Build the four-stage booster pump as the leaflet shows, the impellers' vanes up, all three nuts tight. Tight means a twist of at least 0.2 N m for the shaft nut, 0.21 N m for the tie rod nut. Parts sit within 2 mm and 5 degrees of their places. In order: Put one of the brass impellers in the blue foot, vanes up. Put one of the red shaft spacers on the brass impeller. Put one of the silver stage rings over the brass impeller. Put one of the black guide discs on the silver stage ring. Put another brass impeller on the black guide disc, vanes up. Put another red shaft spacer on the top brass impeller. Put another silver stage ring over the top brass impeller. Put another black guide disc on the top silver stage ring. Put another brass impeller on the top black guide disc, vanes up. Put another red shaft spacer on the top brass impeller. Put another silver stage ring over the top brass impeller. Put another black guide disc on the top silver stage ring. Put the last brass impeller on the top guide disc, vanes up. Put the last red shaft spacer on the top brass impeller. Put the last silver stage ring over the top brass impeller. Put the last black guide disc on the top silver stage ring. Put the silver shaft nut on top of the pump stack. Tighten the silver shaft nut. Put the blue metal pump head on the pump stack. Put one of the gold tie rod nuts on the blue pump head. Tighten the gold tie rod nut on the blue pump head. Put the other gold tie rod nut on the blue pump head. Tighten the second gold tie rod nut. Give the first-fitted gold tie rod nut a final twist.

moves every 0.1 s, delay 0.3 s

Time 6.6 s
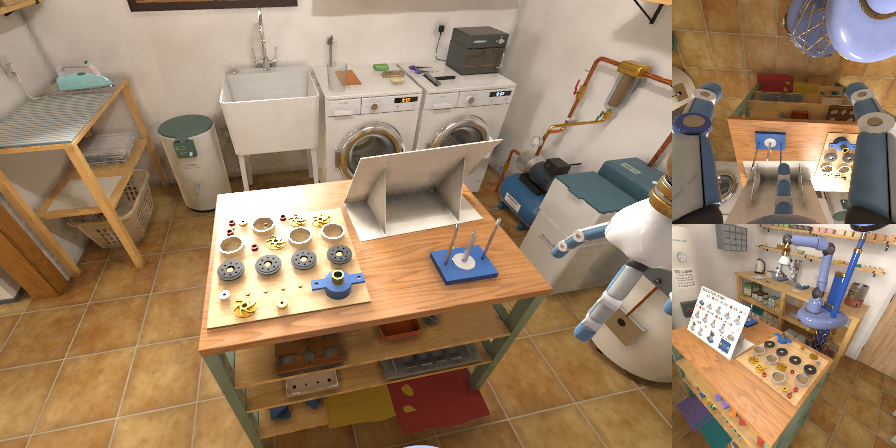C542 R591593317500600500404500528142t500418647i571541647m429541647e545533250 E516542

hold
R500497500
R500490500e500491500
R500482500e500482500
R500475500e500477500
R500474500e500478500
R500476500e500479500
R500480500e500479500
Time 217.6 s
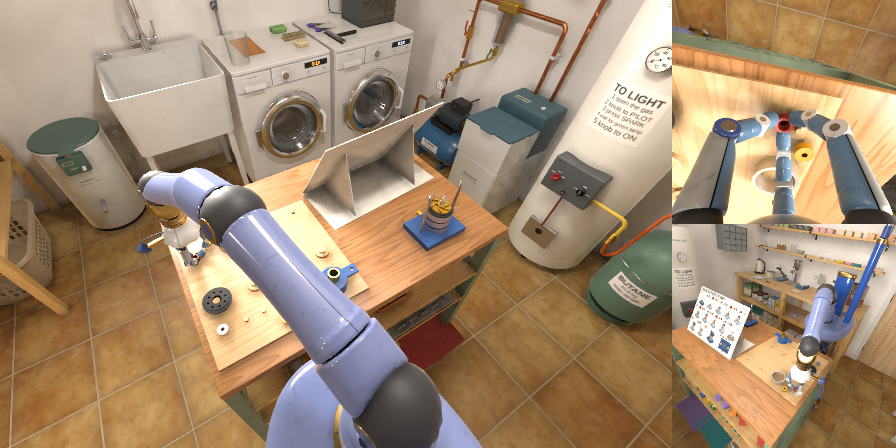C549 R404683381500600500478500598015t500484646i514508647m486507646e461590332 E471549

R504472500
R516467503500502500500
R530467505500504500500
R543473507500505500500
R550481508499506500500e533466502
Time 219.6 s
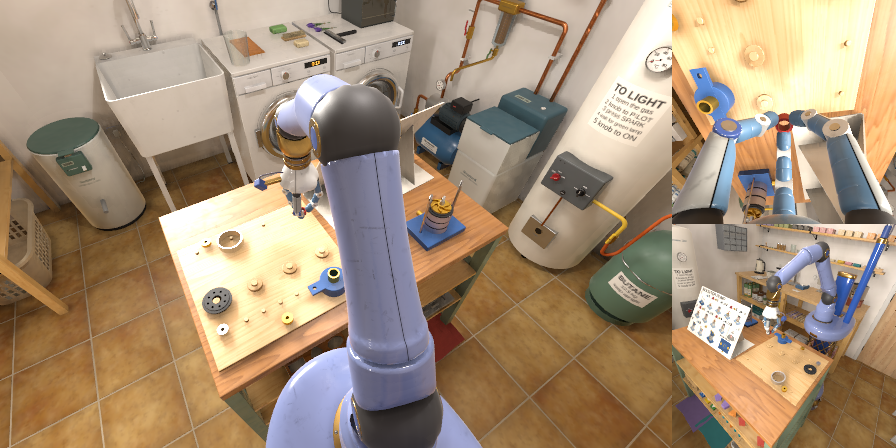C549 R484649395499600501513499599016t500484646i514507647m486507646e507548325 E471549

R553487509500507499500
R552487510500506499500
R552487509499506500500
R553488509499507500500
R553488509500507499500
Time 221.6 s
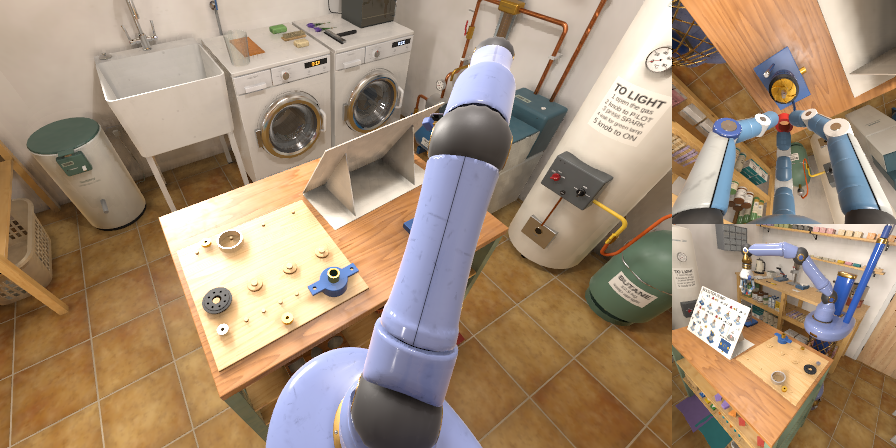C549 R572628409500600500549500587016t500484646i514507646m486507647e540560335 E471549

R502532501
R501533500e505507504
R500531500e505506503
R500524500
R500519500
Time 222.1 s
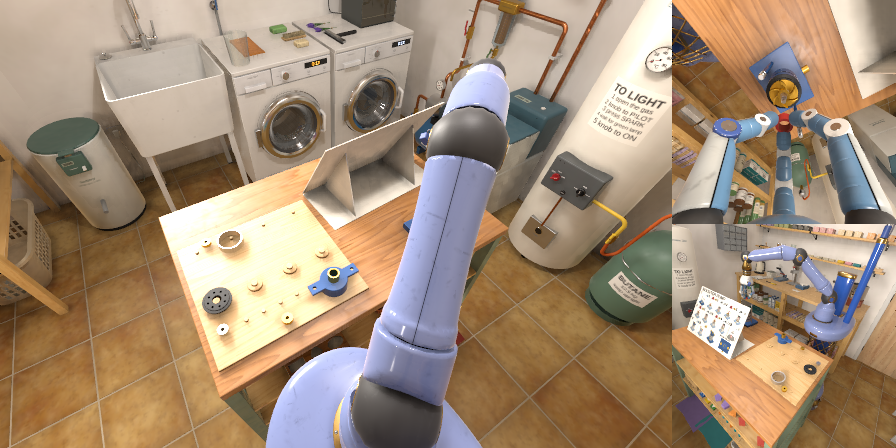C549 R573641410501600500549499587016t500484646i514507646m486507647e541563337 E471549

R499515500
R499512500
R500507500
hold
hold
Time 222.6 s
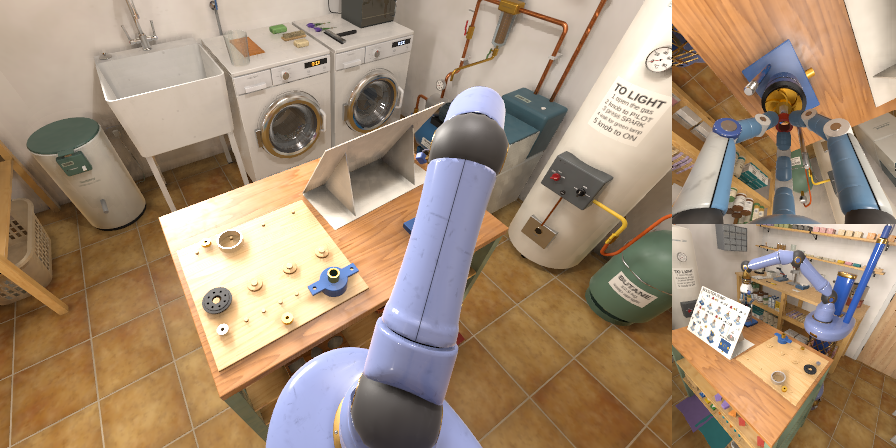C549 R573652410501600500549499587016t500484646i514507646m486507647e541565338 E471549

hold
R499503499
R499506499499500499500
R499507499
R499507500
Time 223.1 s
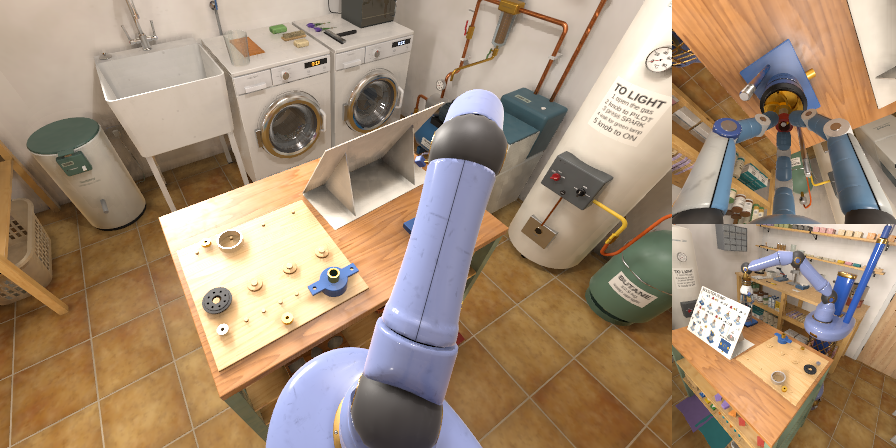C549 R573654409501600500549499587016t500484646i514507646m486507647e542565338 E471549

R500507499
R500506500
hold
R500501500
Ri490496496m508497496
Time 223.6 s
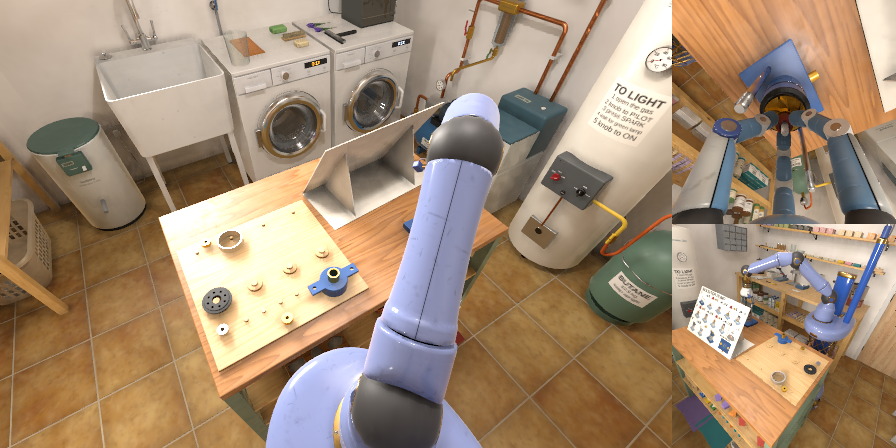C549 R573658409502600499549499587016t500484646i514507646m486507647e541566339 E471549

hold
Rt500504498i493497497m506498497
Rt500501499i497499498m502499499
Rt500499500i500500499m499500500
Rt500498500i501500500m499501500
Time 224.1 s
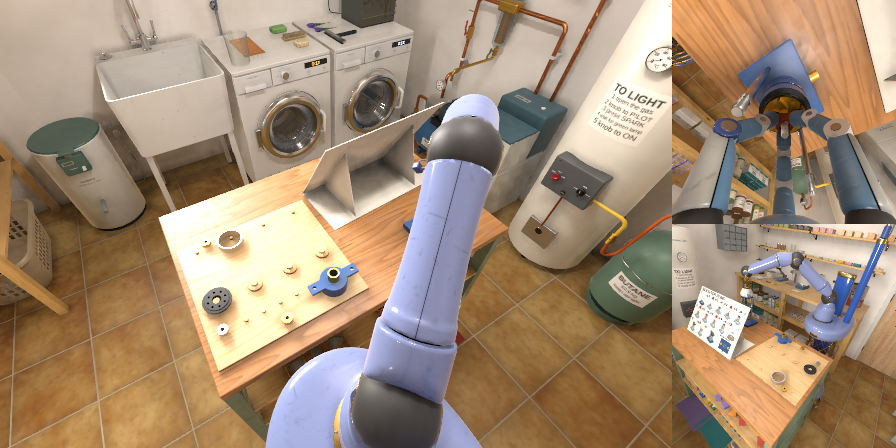C549 R573658409502600499549499587016t500484646i514508647m486507647e541567340 E471549

Rt500498500i501501500m499501500
Rt500497500i502501500m498502500
Ri502501500
Ri502501500m497502500
R500497500
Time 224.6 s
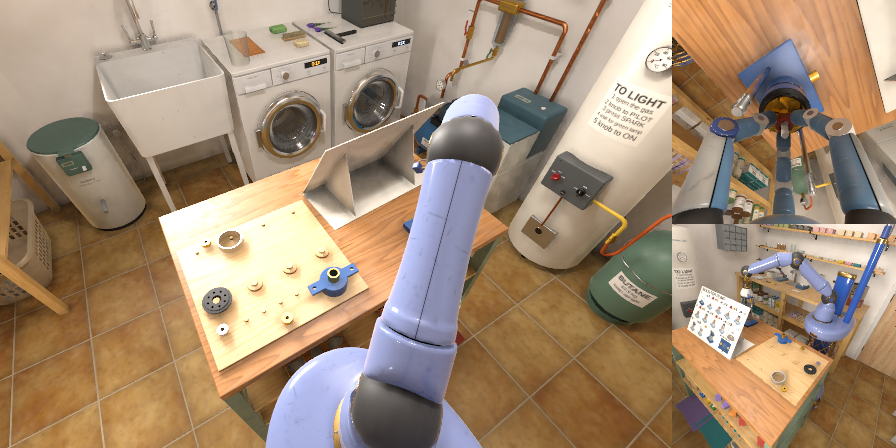C549 R573658409502600499549499587022t500481646i516509646m484509647e541567340 E471549

R500486500i501501500m499501500
R500471500
R500457499
R497450498t500499501
R483454495
R467465491
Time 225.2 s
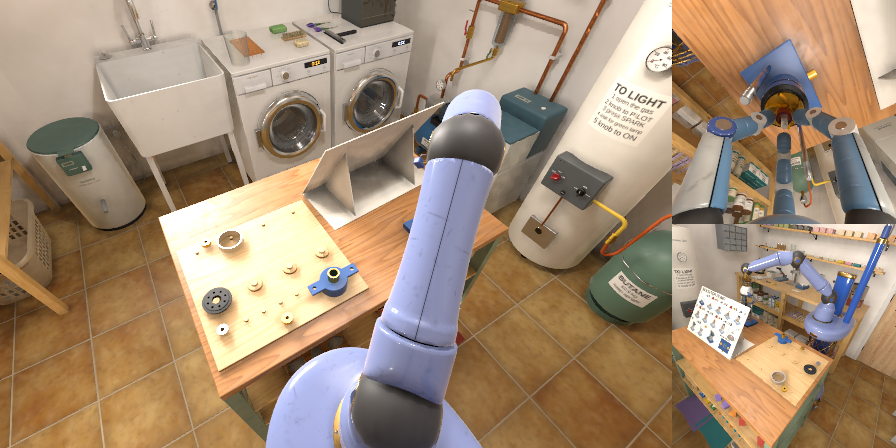C549 R573650409502600500549499587025t500480646i518510647m482511647e540563337 E471549

R454481488
R448494486
R446499485
R445500484
R445500484
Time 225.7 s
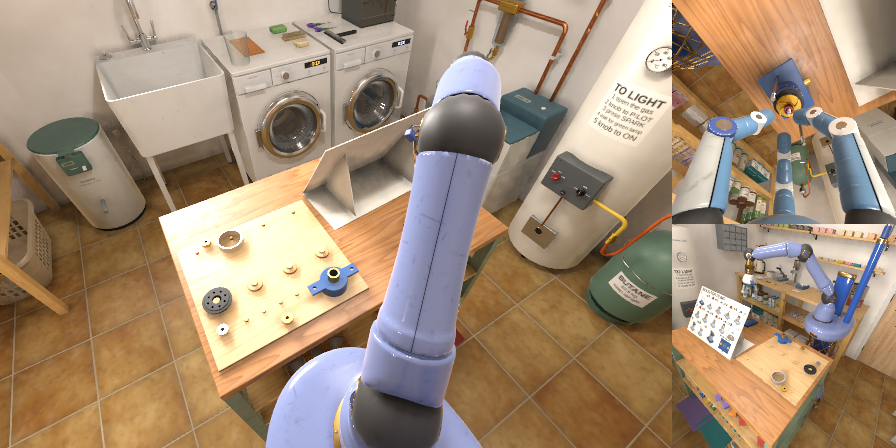C549 R559632405503600500549499587026t500479647i518510647m482511647e531552329 E471549

R445500485
R445500487
R445500487
R445501488
R444501490
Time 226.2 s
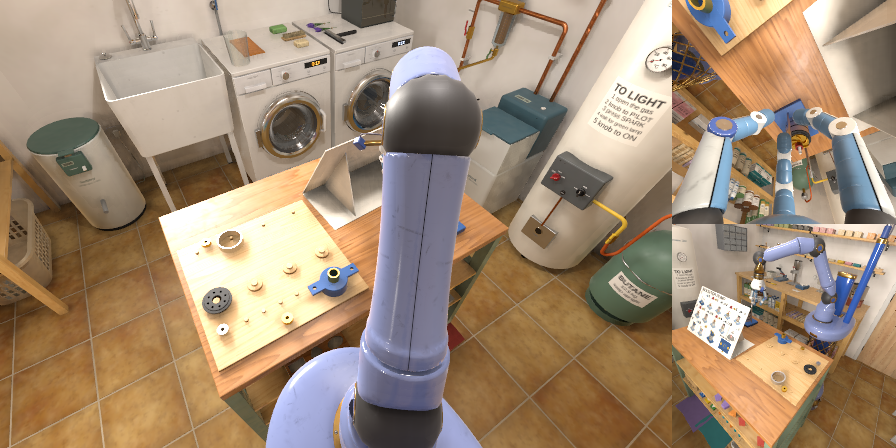C549 R530633397503600500549499587026t500479647i518510647m482511647e519544320 E471549

R444501491
R444501492
R444502493500499501500
R443503495
R444503496
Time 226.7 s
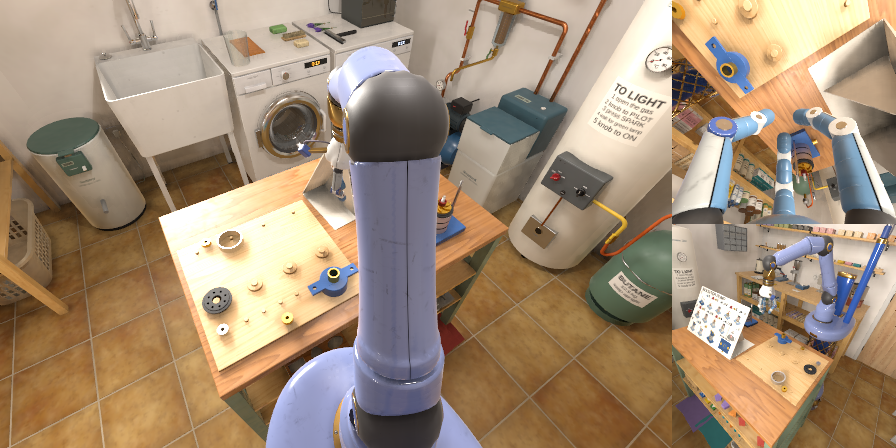C549 R501633392503600500549499587026t500479647i518510647m482511647e510542316 E471549

R443502497500500501500
R443503498
R444503500500500502500e480513512
R444503500e479516513
R444503500500499501500
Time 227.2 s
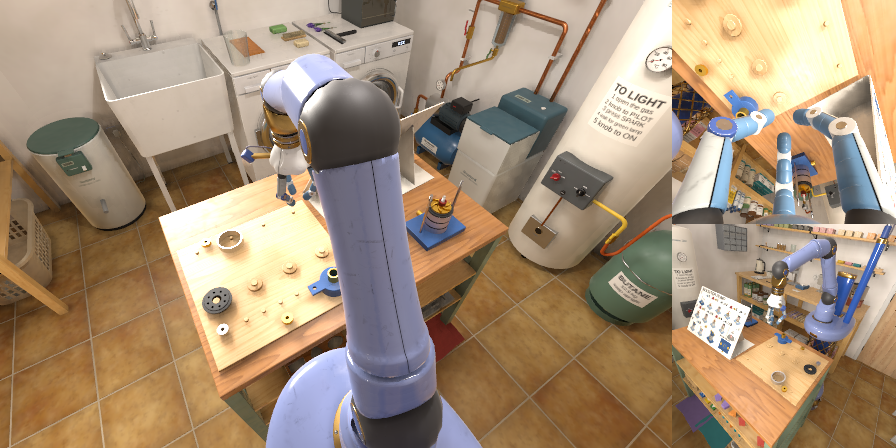C549 R471634390502600500549499587026t500479647i518510647m482511647e498546320 E471549

R443504499
R446504500
R456503500
R467502500501500502500
R482501500
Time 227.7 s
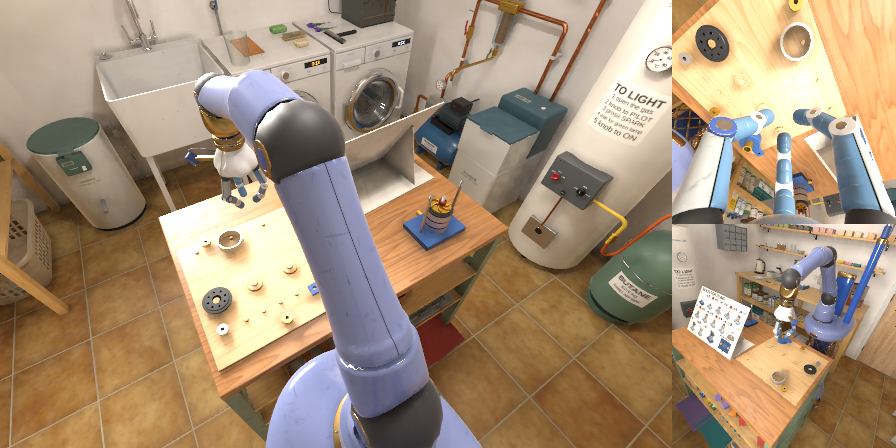C549 R441636390502600499548500588026t500479647i518510647m482511647e485557326 E471549

hold
hold
hold
R498512503t500498500i502501500m498501500
R495526507t500492500i507504500m493504500
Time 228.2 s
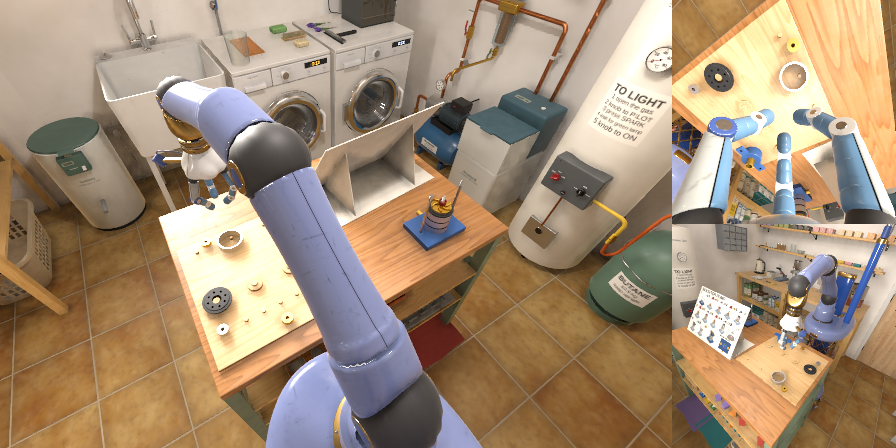C549 R429637390500600500548500588026t500479647i518510647m482511647e480561327 E471549

R492540511t500487500i511507500m489506500
R491546512t500484500i514509500m485508500
R493547510t500483500i516509500m484509500
R494545508t500487500i513507500m487507500
R496541505
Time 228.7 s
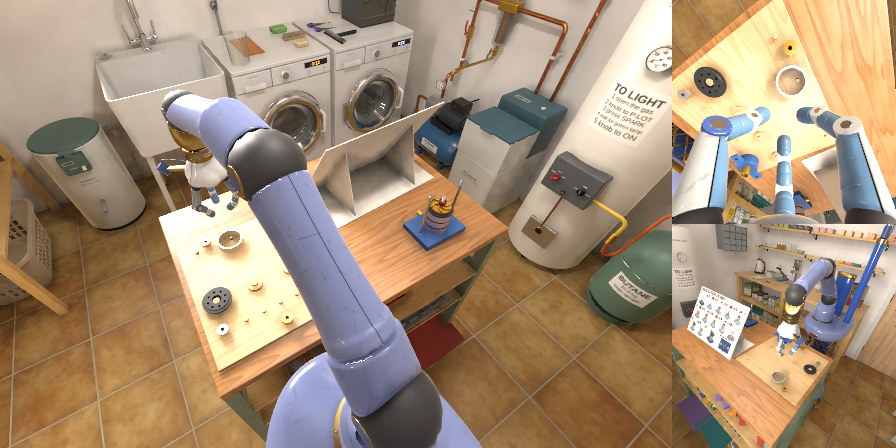C549 R427649393500600500548500588045t500469647i526515647m474515647e476570332 E471549

R498537503m497502500
R499531501i501501500
R500526501
R500515500
hold
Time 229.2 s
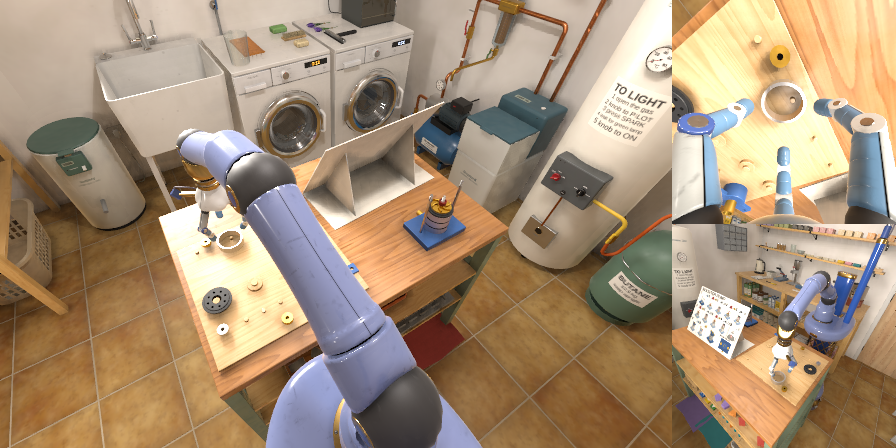C549 R425671396500600500548500588077t500453647i540523647m460523647e472581337 E471549

hold
hold
R500506500
R500511499
R500513499
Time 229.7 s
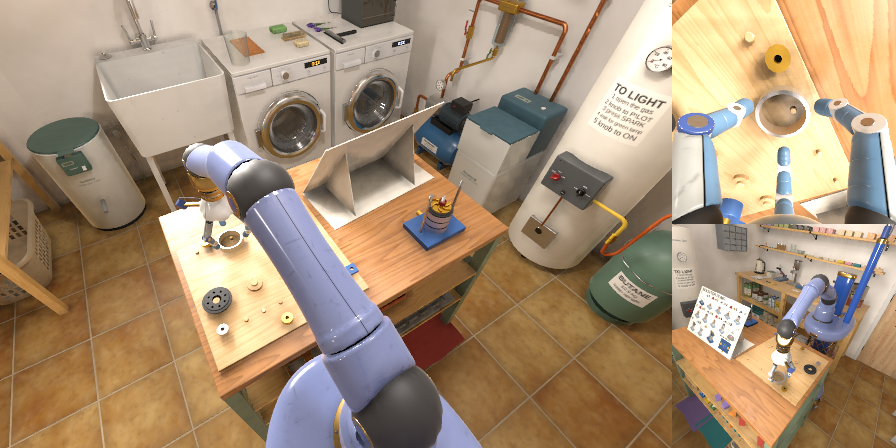C549 R425676396500600500548500588077t500453647i540523647m460523647e472582338 E471549

R500510499
hold
R500502500
R500500500
hold
